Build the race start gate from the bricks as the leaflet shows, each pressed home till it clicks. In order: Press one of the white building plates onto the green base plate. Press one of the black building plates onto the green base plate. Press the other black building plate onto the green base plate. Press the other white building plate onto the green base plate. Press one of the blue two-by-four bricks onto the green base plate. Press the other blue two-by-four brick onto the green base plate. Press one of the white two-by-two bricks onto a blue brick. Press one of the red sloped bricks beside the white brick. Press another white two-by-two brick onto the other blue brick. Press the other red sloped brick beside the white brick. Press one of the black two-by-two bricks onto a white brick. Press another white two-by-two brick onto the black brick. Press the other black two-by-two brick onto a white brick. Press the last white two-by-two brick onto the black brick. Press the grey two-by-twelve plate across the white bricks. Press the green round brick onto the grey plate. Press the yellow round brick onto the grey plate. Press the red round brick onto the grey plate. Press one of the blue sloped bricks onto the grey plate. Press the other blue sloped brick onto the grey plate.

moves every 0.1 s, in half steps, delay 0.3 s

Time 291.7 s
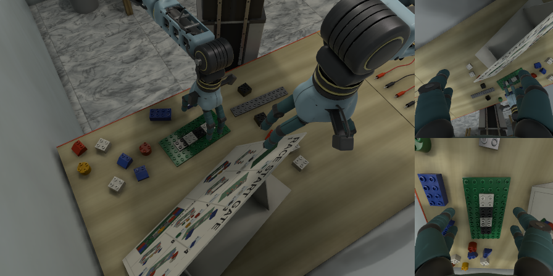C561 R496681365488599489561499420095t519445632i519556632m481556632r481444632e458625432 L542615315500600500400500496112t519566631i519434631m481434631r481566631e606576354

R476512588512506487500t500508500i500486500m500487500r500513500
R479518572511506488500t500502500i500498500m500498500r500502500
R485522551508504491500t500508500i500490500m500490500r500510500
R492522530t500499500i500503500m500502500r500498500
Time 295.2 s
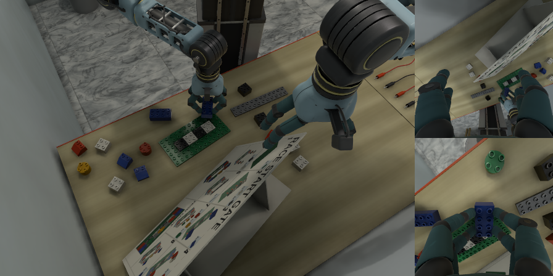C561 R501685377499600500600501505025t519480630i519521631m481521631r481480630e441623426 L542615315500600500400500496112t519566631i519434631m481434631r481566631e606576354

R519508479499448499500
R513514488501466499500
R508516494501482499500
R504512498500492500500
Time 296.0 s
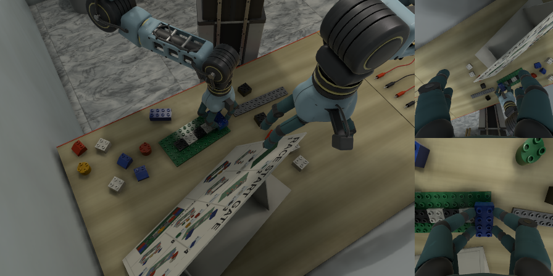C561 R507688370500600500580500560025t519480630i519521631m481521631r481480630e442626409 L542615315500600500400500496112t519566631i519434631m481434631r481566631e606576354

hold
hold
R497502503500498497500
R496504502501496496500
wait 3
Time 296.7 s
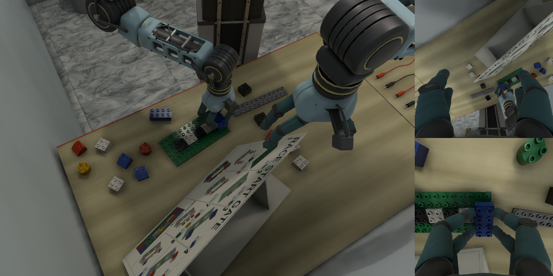C561 R507689370500600500579500561025t519480630i519521631m481521631r481480630e442626409 L542615315500600500400500496112t519566631i519434631m481434631r481566631e606576354

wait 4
R499504501
R499510501500498500500
R499518501
R499522501
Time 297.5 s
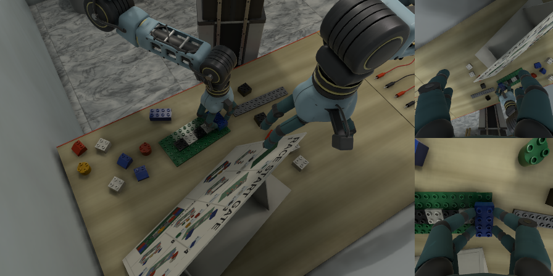C561 R507689370501600501579498562025t519480630i519521631m481521631r481480630e441626409 L542615315500600500400500496112t519566631i519434631m481434631r481566631e606576354

R499526501
R499528501
R499526501
R499526501501500501500
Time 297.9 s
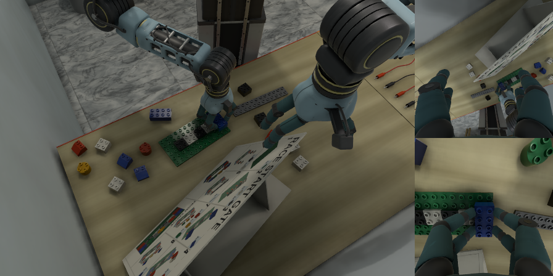C561 R507691370502600500578498562025t519481630i519521631m481520631r481480630e441626409 L542615315500600500400500496112t519566631i519434631m481434631r481566631e606576354

hold
hold
hold
R499516501t500513495i500480492m500480492r500520492
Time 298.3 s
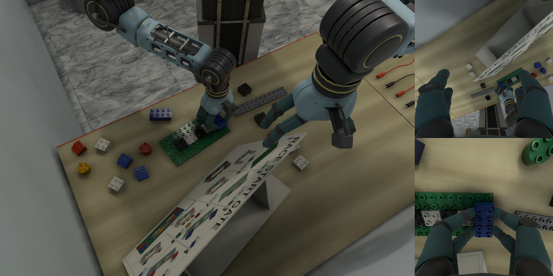C561 R507691370501600500578499562025t519480629i519521630m481520630r481480630e441626409 L542615316500600500400500496112t519566631i519434631m481434631r481566631e606576354

R499508501t500501500i500500501m500500501r500501500
R499504501t500498500i500502500m500502500r500498500
R499500501t500496500i500504500m500504500r500496500
R500498503t500489501i500510500m500511500r500489501
R500494503t500475501i500522500m500524499r500475501
R500474503i500518500m500519500r500473500
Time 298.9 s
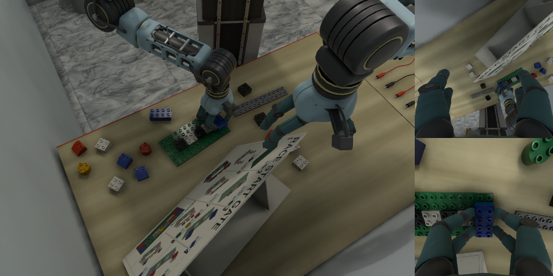C561 R507691370501600501578499562028t519479629i519524631m481523631r481478630e441626409 L542615315500600500400500496112t519566631i519434631m481434631r481566631e606576354

R493452502500496500500t500487500m500512500r500483500
R462436507500478500500t500498500i500504500r500496500e457484500
R426436512499452501500m500501500r500502500e419464498
R385452518499426501500r500503500
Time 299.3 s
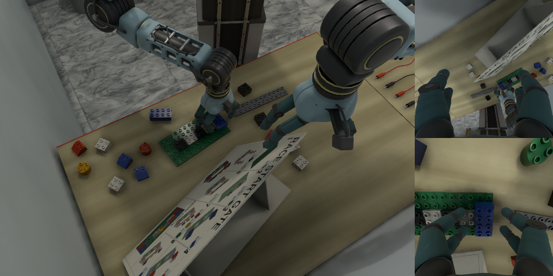C561 R507690370501600501578499562066t519458631i519540631m481541631r481459631e441626409 L542615315500600500400500496112t519566631i519434631m481434631r481566631e606576354

R360472523499410501500
R351494523500406500500
R361510521500412500500
R389526517499428501500
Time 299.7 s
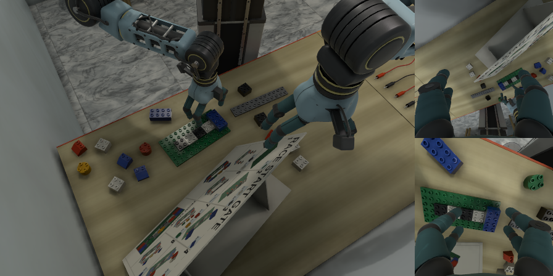C561 R496679371501600500561499579072t519456631i519544631m481544631r481454631e428620408 L542615315500600500400500496112t519566631i519434631m481434631r481566631e606576354

R419538514500446503500
R454540510500468503500
R479536506
R495524503
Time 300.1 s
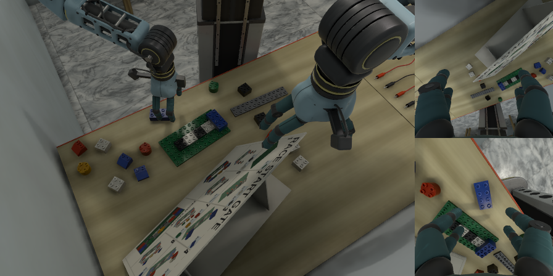C561 R471680375501600500511500599072t519456631i519544631m481544631r481455631e406599406 L542615315500600500400500496112t519566631i519434631m481434631r481566631e606576354

hold
hold
hold
hold
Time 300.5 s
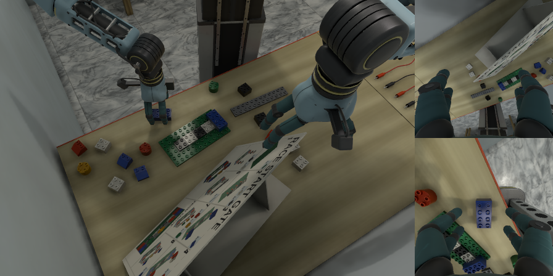C561 R465687376500600500497500600072t519456631i519544631m481544631r481455631e404597406 L542615315500600500400500496112t519566631i519434631m481434631r481566631e606576354

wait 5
R503498503
hold
hold
hold
R500514503t500507500i500494500m500494500r500507500
R500528503t500513500i500488500m500488500r500513500
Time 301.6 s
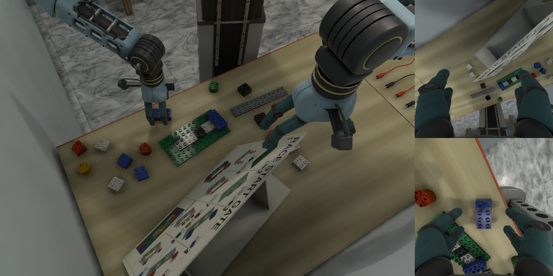C561 R465687376500600500497500600072t519456631i519544631m481544631r481455631e404597406 L542615315500600500400500496112t519566631i519434631m481434631r481566631e606576354

R500530503t500513500i500488500m500488500r500513500
R500522503t500512500i500488500m500488500r500512500
Rt500512500i500488500m500488500r500512500
Rt500512500i500488500m500488500r500512500
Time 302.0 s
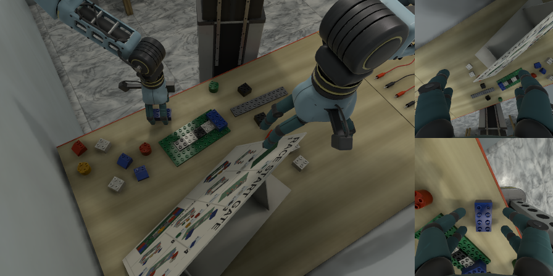C561 R465690376500600500497500600056t519465631i519537631m481537631r481463631e405598406 L542615315500600500400500496112t519566631i519434631m481434631r481566631e606576354

Rt500510500i500488500m500488500r500512500
Rt500505500i500495500m500495500r500504500
Rt500504499i500492498m500493498r500506499
R501498501t500515494i500477491m500478491r500521492
